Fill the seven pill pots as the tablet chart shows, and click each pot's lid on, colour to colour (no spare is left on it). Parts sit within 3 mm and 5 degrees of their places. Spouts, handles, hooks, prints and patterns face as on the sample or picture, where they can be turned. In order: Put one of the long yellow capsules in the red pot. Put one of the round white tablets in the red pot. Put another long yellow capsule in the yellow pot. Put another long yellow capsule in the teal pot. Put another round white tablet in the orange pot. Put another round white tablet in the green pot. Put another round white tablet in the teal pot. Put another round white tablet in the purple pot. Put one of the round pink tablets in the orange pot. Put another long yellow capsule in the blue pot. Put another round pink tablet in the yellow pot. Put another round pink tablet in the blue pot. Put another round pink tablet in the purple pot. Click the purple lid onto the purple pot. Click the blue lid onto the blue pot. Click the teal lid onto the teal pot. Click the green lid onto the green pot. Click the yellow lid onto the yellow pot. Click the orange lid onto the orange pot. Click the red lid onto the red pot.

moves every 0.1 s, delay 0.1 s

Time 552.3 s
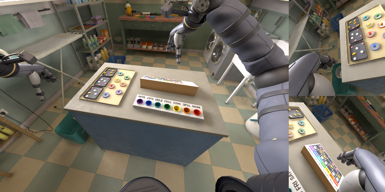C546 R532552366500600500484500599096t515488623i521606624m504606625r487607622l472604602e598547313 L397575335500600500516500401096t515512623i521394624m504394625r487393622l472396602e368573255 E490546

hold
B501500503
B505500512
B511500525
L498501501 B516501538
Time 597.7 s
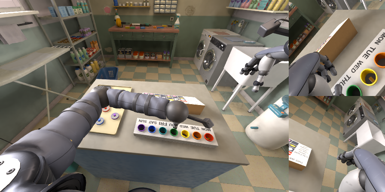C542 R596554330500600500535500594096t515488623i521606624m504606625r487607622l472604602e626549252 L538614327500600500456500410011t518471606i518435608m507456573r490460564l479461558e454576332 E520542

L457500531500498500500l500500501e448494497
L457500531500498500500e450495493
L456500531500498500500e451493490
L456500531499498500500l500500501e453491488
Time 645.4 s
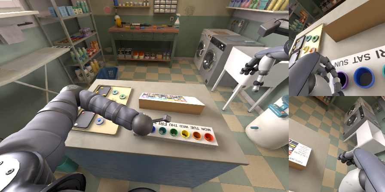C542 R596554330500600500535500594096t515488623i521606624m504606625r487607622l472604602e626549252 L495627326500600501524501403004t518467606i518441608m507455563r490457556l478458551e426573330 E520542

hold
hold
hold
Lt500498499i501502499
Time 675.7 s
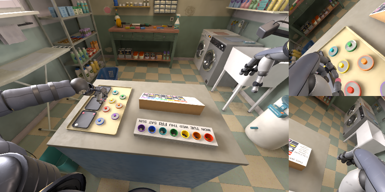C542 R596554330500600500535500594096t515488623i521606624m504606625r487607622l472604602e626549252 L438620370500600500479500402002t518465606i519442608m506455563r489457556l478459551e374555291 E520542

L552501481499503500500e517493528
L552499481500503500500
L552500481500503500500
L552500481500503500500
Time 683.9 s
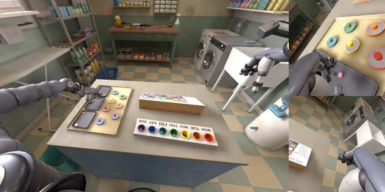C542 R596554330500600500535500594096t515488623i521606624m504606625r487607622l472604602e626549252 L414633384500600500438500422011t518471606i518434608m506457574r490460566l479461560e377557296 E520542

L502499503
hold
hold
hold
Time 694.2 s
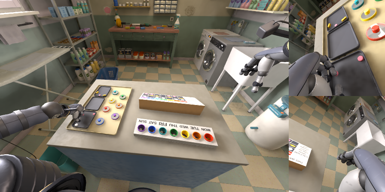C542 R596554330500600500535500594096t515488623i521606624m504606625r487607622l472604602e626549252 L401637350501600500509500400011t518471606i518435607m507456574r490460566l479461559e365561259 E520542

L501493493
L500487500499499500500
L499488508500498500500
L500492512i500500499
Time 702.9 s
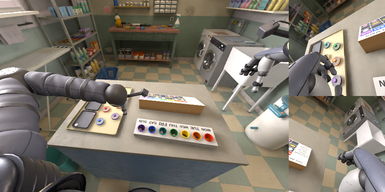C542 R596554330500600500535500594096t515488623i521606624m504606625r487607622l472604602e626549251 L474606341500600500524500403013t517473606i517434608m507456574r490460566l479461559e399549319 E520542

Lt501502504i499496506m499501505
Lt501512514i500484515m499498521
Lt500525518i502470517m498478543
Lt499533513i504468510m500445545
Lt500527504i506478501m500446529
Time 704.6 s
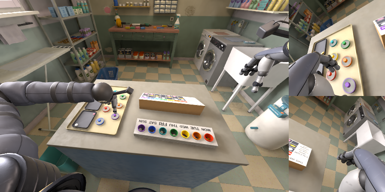C542 R596554330500600500535500594096t515488623i521606624m504606625r487607622l472604602e626549251 L457612351500600500524500403056t515487624i523418626m506415625r490460566l479461559e385553306 E520542

L494528503t500491500i500512500m500512500e498504499
L498521501t500498500i500506500m500512500e501502502
L501511500501501500500t500498500i500505500m500505500e501501502
L501504499t500501500i500501500m501500500
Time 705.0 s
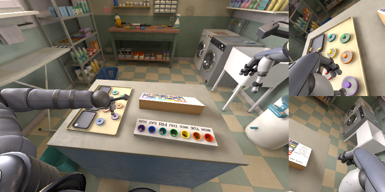C542 R596554330500600500535500594096t515488623i521606624m504606625r487607622l472604602e626549251 L452624353500600500524500403030t515475625i523432626m506429625r490460566l479461559e383556305 E520542

Lt501491498i500506499m500502499r500500499l500500499
Lt500497500i500501500m500503500r500500501l500501500
L500501500t501492499i500504499m500505499r500500499l500500499
L500508500t500502501i500498500m500501500r500500501l500500501
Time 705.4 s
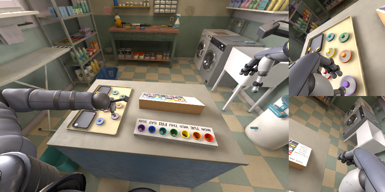C542 R596554330500600500535500594096t515488623i521606624m504606625r487607622l472604602e626549251 L453625353500600500523500403022t515471624i523436625m506433625r490460566l479461559e383556305 E520542

L500516500
L500517500
L500514500
L500508499
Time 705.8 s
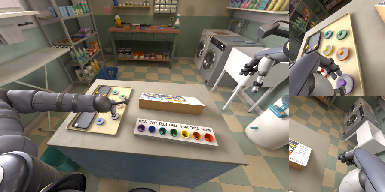C542 R596554330500600500535500594096t515488623i521606624m504606625r487607622l472604602e626549251 L453631353500600500523500403023t515472625i523434625m506434625r490460566l479461560e385558306 E520542

hold
hold
hold
Lt500496500i500503500m500503500
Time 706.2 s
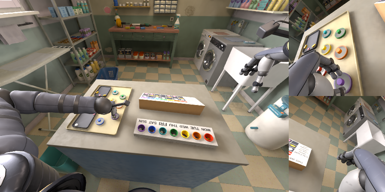C542 R596554330500600500535500594096t515488623i521606624m504606625r487607622l472604602e626549252 L453632353500600500523500403023t515472624i523434625m506434625r490460566l479461560e385558306 E520542

Lt500495500i500504500m500504500
Lt500495500i500504500m500504500
Lt500494499i500504500m500504500
Lt500494499i500504500m500504500
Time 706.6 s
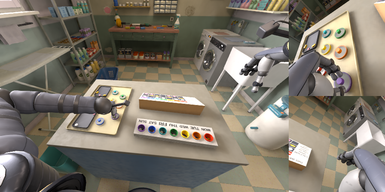C542 R596554330500600500535500594096t515488623i521606624m504606625r487607622l472604602e626549252 L453632352500600500523500403017t515470625i523437625m506437625r490460566l479461560e385558306 E520542

Lt500495500i500505500m500504500
Li500499500m500504500
Lt500495500m500502500
Lt500496498i500503499m500501499r500500499
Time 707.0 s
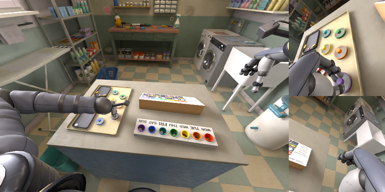C542 R596554330500600500535500594096t515488623i521606624m504606625r487607622l472604602e626549252 L453632353500600500523500403011t515466625i524439626m506441626r490460566l479461560e385558306 E520542

Lt500492497i499506499m500503498r500500497l500500498
Lt501489496i499508498m500506497l501500497
Lt501491497i499506498m500505498r500500497
Lt501490497r500500497l501499497
L500498500r500500497
L500493500r500500497l500500498
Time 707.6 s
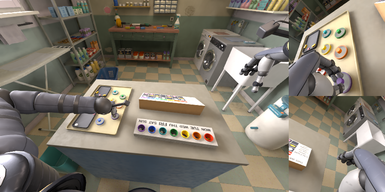C542 R596554330500600500535500594096t515488623i521606624m504606625r487607622l472604602e626549252 L453632352500600500523500403008t515464624i524441625m506442625r490460562l479460556e385558306 E520542

L500483500r500500497l500500498
L501474499
L507466497r500499497l500499498
L514462492
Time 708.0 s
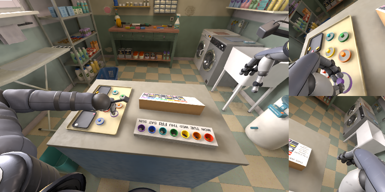C542 R596554330500600500535500594096t515488623i521606624m504606625r487607622l472604602e626549251 L453624352500600500523500403008t515465624i524441625m506442625r490460559l479460554e383556305 E520542

L527471484e515489517
L538484477r500499499l500499498e528490530
L543494475499499500500e538494536
L545499474e543499537
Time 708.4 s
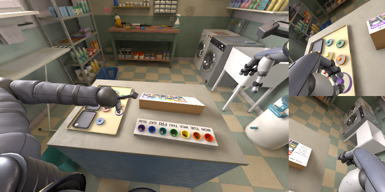C542 R596554330500600500535500594096t515488623i521606624m504606625r487607622l472604602e626549251 L466613344500600501523501403008t515465624i524441625m506442625r490459557l478459552e390553312 E520542

L545500474r499499499e550498536
Re500499500 L544500474
L542502474
L538504477e552500521
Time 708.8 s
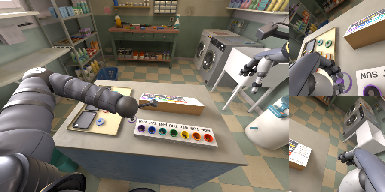C542 R596554330500600500535500594096t515488623i521606624m504606625r487607622l472604602e626549251 L487613332500600500524500403008t515465624i524441625m506442625r490458556l478458551e417553329 E520542

L527508484e540490514
L515512491e525496507
L506509496
hold
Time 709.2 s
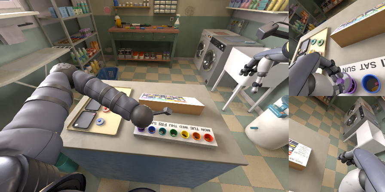C542 R596555330500600500535500594096t515488623i521606624m504606625r487607622l472604602e626549251 L495617327500600500524500403008t515465624i524441625m506442625r490458556l478458551e428551333 E520542

hold
hold
L500506500
L500512499
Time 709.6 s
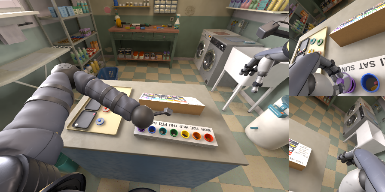C542 R596554330500600500535500594096t515488623i521606624m504606625r487607622l472604602e626549251 L495618327500600500524500403008t515465624i524441625m506442625r490458556l478458551e429552333 E520542

L500513499
L500510500t502490496r500499499
L500507500
L500506500
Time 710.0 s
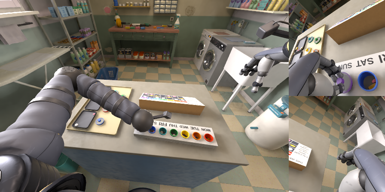C542 R596554330500600500535500594096t515488623i521606624m504606625r487607622l472604602e626549251 L495623327500600500524500403008t515464624i524441625m506442625r490458556l478458551e430555333 E520542

L500505500
L500504500
hold
hold
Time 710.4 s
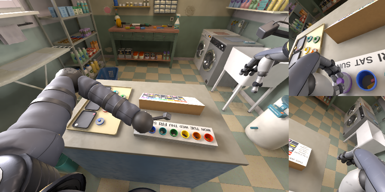C542 R596554330500600500535500594096t515488623i521606624m504606625r487607622l472604602e626549251 L495625327500600500524500403008t516465623i524441625m506442625r490457556l478458551e430556333 E520542

L500507500
L500512500
L500516499
L500519500e503506501
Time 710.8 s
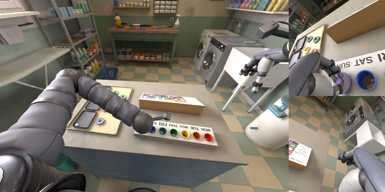C542 R596554331500600500535500594096t515488623i521606624m504606625r487607622l472604602e627549252 L496625328501600501524501403008t515465623i524441625m506442624r490457556l478458551e430557334 E520542

L500520500
L500519500
L500513500
L500506500
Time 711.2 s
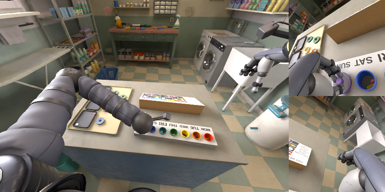C542 R596554331500600500535500594096t515488623i521606624m504606625r487607622l472604602e627549253 L496625328501600502524501403008t515465623i524441625m506442624r490457556l478458551e431556335 E520542

L500501500
L500498499
L500497499
Lt500491498m500503499
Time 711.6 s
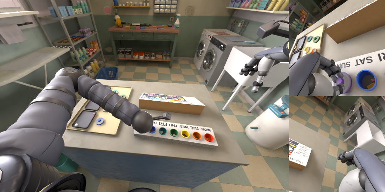C542 R596554330500600500535500594096t515488623i521606624m504606625r487607622l472604602e626549251 L495624326500600500524500403008t516465623i524441625m506442625r490457556l478458551e430556333 E520542

hold
Lt500490497i499506498m500504498
Lt501492498i499505499m500503499
L500498500t500497499i500502499m500501499
Lt500501500i500499500m500499500
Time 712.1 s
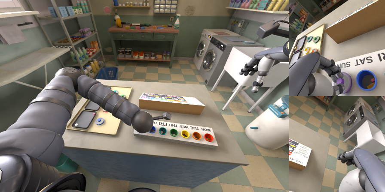C542 R596554330500600500535500594096t515488623i521606624m504606625r487607622l472604602e626549251 L495624326500600500524500403009t515465624i524441625m507442625r490457556l478458551e430556333 E520542

L500497500t500502500i500498500m500498500
L500496500t500503500i500496500m500497500
L497488501t500505500i500495500m500496500
L492480504500501500500t500505500m500494500r500502504l500501504
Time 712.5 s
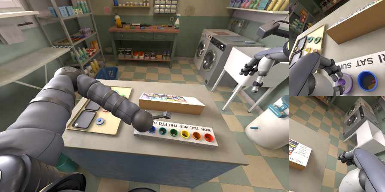C542 R596554330500600500535500594096t515488623i521606624m504606625r487607622l472604602e626549251 L495622327500600500524500403014t515467624i524438625m507439625r490457556l478458551e430555333 E520542

L479482513500503500500r500501503l500501503
L465489521500505500500t500502500i500499500r500502507l501502506e447488480
L455495525500507500500r500501504l500500503e436492470
L453498525500508500500l500500503e435497463
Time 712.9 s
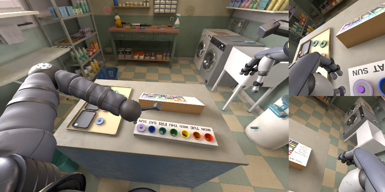C542 R596554330500600500535500594096t515488623i521606624m504606625r487607622l472604602e626548251 L484615333500600500519500402022t515472624i524434625m507434625r490459561l478460555e416549329 E520542

L451500522500508500500t500501500r500500502l500500502
L450500517501509500500r500500502
L448500511501509500500r500500502
L447500506500509500500r500500502l501500501
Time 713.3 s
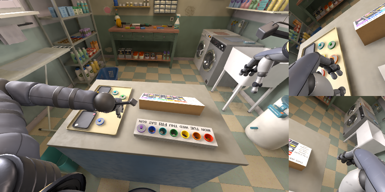C542 R596555330500600500535500594096t515488623i521606624m504606625r487607622l472604602e626549251 L463616342500600500506500400023t515472624i524434625m507434625r490460564l478460558e388551310 E520542

L446500502500509500500r500500502
L447501500501508500500e468515429
L452508499501508500500l500501501e479515438
L459515499500507500500e488513451
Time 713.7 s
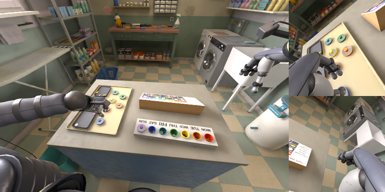C542 R596554330500600500535500594096t515488623i521606624m504606625r487607622l472604602e626549252 L438617344501600500491500400023t515472624i524434625m507434625r490460566l479460559e368558275 E520542

L475520499500505501500
L490522500500504501500
L498515500
hold
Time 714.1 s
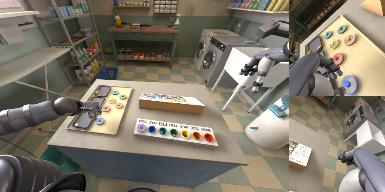C542 R596554330500600500535500594096t515488623i521606624m504606625r487607622l472604602e626549251 L431625343500600500485500401023t515473624i524434625m507434625r490460566l478461560e367559268 E520542

hold
hold
L501508501
L501517501
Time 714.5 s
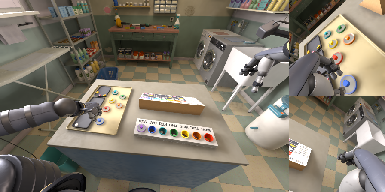C542 R596554330500600500535500594096t515488623i521606624m504606625r487607622l472604602e626549252 L431625343500600500485500401023t515473624i524434625m507434625r490460566l478461560e367559268 E520542

L501519500
L500514500
L500507500
hold
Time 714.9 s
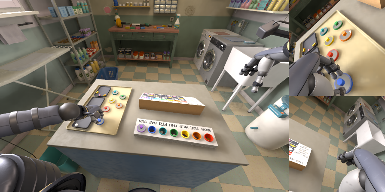C542 R596554330500600500535500594096t515488623i521606624m504606625r487607622l472604602e626549251 L431632343500600500485500401023t515473624i524434625m507434625r490460566l478461560e367559271 E520542

L500501499
hold
Lt500497500i499504500m500504500
hold
Li500505500m500504500
Lt500497500i500505500m500504500
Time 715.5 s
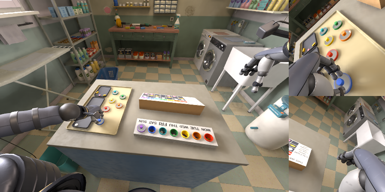C542 R596554330500600500535500594096t515488623i521606624m504606625r487607622l472604602e626549252 L431632343500600500485500401018t515471624i523437625m507437625r490460566l478461560e367559271 E520542

Li500505500m500504500
Lt500497500i500505500m500504500
Lt500497500i500505500m500505500
Lt500501500i500501500m500505500
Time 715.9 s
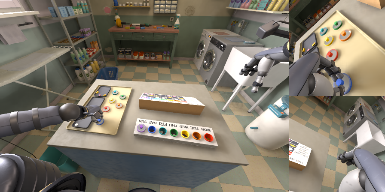C542 R596554330500600500535500594096t515488623i521606624m504606625r487607622l472604602e626549251 L431632343500600500485500401012t515468624i524442625m507441625r490460566l478461560e367559271 E520542

Lt501498499i500501499m500501499
Lt501493498i499502499m499501498r500500498l501500498
Lt501488497i499504498m499502498r500500497
Lm499503498l501499497
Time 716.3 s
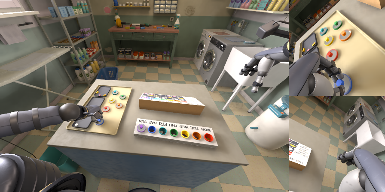C542 R596554330500600500535500594096t515488623i521606624m504606625r487607622l472604602e626549251 L431632343500600500485500401011t515469624i524444625m507443625r490460566l478461559e367559271 E520542

Li499505498m500504498r500500497
Lm500505498r500500497l501499497
hold
L500497500r500500497l500500498
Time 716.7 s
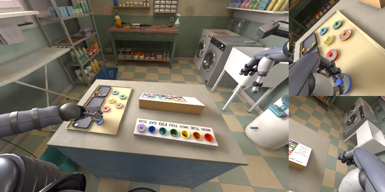C542 R596554330500600500535500594096t515488623i521606624m504606625r487607622l472604602e626549251 L431632343500600500485500401008t515466624i524444625m506442625r490460562l479460556e367559271 E520542

L500493501l500500498
L500484501
L501475500r500499497l500499498
L507466499500498500500
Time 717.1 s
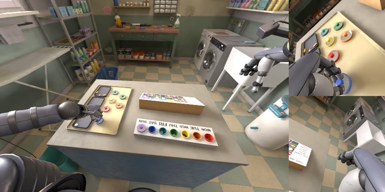C542 R596554330500600500535500594096t515488623i521606624m504606625r487607622l472604602e626549251 L431629344500600500485500401008t515467624i524444625m506443625r490460559l479460553e367559270 E520542

L515462501500497500500
L530471502500496500500r500499499l500499499
L543484502499495500500
L550493502500495500500
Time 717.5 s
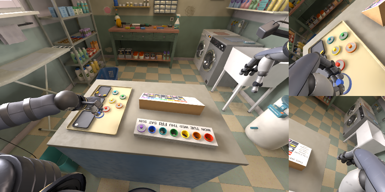C542 R596554330500600500535500594096t515488623i521606624m504606625r487607622l472604602e627549252 L438615344500600500489500401008t515467624i524444625m506443625r490459557l478459552e368558275 E520542

L552498500500495500500r499499499
L551500496500494500500e537485562
L550500492500494500500e546483560
L550499489500494500500
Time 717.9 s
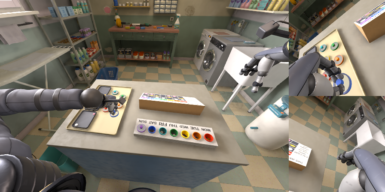C542 R596554330500600500535500594096t515488623i521606624m504606625r487607622l472604602e626549251 L460613343500600500497500400008t515467624i524444625m506443625r490458556l478458551e381552301 E520542

L550500486500493500500
L549500483500493500500
L548500481500494499500e562496537
L547500479499495499500e563496530
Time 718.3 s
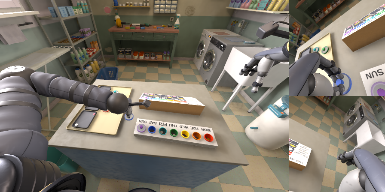C542 R596554330500600500535500594096t515488623i521606624m504606625r487607622l472604602e626549251 L481613337500600500507500400008t515467624i524444625m506443625r490458556l478458551e405548323 E520542

L546500479500495500500e565500524
L544502480500495500500e561504518
L539504482499496500500e557499510
L527508487500497500500e543494505
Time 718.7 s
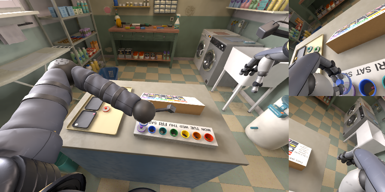C542 R596554330500600500535500594096t515488623i521606624m504606625r487607622l472604602e626549251 L501613328500600500515500401008t515467624i524444625m506443625r490458556l478458551e433548334 E520542

L515512492500498500500e526499502
L506508497e512502500
hold
L500500500t500491498r500499500
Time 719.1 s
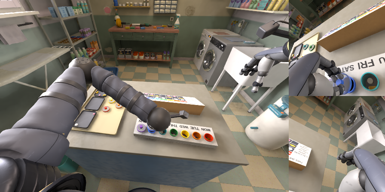C542 R596554330500600500535500594096t515488623i521606624m504606625r487607622l472604602e626549252 L509617324500600500519500402008t515467624i524444625m506443625r490458556l478458551e446547335 E520542

hold
L500501500
L500506501
L501512501
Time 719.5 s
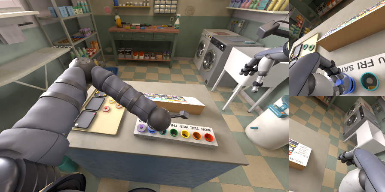C542 R596554330500600500535500594096t515488623i521606624m504606625r487607622l472604602e626549251 L510617324500600500518500402008t514467624i524444625m506442625r490457556l478458551e446547335 E520542

L501513500
L501510500
L500507500
L500506500
